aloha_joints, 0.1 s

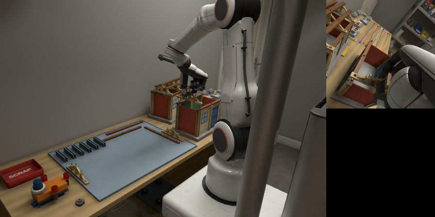R joints 26 7 111 -65 64 77, 492 -351 224, 0 -6 -100, -6 -100 6, 0, tips 25 53 154, 27 79 156, 9 64 89, -14 61 80, -31 59 72. Torso joints 580. Base. Camera -208 623 616, 63 -69 -36, -73 -68 4
[0.448, 0.127, 1.938, -1.131, 1.114, 1.342, 0.00, 0.025, 0.053, 0.154, 0.027, 0.079, 0.156, 0.009, 0.064, 0.089, -0.014, 0.061, 0.080, -0.031, 0.059, 0.072, 0.580, 0.000, 0.000, 0.000]

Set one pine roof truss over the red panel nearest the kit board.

[0.442, 0.135, 1.933, -1.143, 1.130, 1.349, 0.00, 0.026, 0.066, 0.148, 0.029, 0.067, 0.149, 0.009, 0.064, 0.089, -0.015, 0.061, 0.080, -0.031, 0.059, 0.072, 0.580, 0.000, 0.000, 0.000]
